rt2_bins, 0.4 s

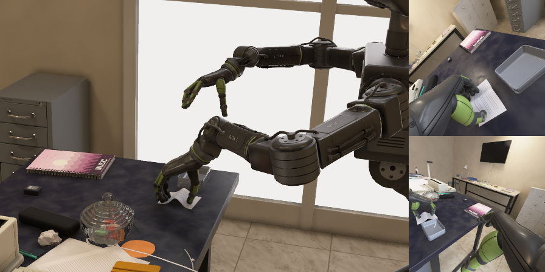R 530 -120 138, 0 55 -83, 88 40 27, 96, tips 15 -12 123, 21 106 124, 4 106 125, -13 107 122, -28 104 102. L 512 236 15, 0 0 -100, -99 12 0, 45, tips 16 -20 124, 21 -80 125, 4 -80 125, -13 -81 121, -27 -83 109. Camera 130 1742 756, 20 -92 -35, -97 -23 4

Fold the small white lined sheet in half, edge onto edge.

0 128 128 128 128 128 128 0 128 128 128 128 128 128 128 128 128 128 128 128 128 128 128 128 128 128 128 128 128 155 128 128 128 128 136 128 128 135 129 128 137 128 128 136 128
